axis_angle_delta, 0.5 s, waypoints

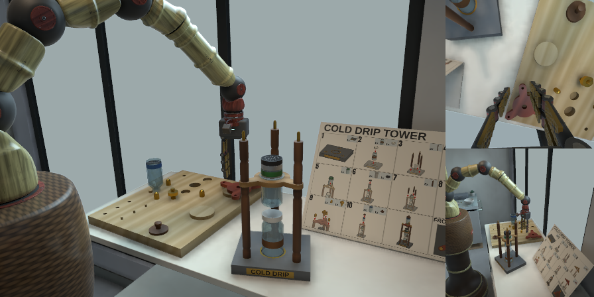R 716 -53 956, -1 0 -100, -53 85 0, 48. Base. Camera -122 -916 1403, 64 71 -29, 73 -68 -4

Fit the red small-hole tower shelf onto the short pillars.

position: 2.3 2.6 -6.6; rotation: 0.11 -0.06 0.99 3.3
base: 0.0 0.0 0.0
